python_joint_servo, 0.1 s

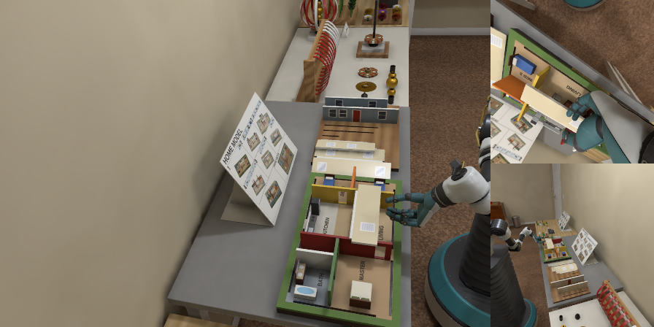R joints 29 -3 65 -46 -86 -99, 515 -379 158, 18 -97 -16, -3 16 -99, 26, tips 15 26 124, 24 67 125, 6 67 125, -10 40 66, -22 39 60. Torso joints 449. Base. Camera 1439 -186 1078, -63 -47 -62, -51 85 -12
arm.servo_j([0.498, -0.050, 1.131, -0.796, -1.502, -1.725])
arm.gripper.move(0.026)
arm.move_thumb(0.015, 0.026, 0.124)
arm.move_index(0.024, 0.067, 0.125)
arm.move_middle(0.006, 0.067, 0.125)
arm.move_ring(-0.010, 0.040, 0.066)
arm.move_little(-0.022, 0.039, 0.060)
torso.move(0.449)
base.move(0.000, 0.000, 0.000)

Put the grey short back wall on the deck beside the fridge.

arm.servo_j([0.449, -0.052, 1.065, -0.838, -1.365, -1.696])
arm.move_thumb(0.015, 0.027, 0.124)
arm.move_index(0.024, 0.067, 0.126)
arm.move_middle(0.006, 0.068, 0.126)
arm.move_ring(-0.010, 0.040, 0.067)
arm.move_little(-0.021, 0.039, 0.060)
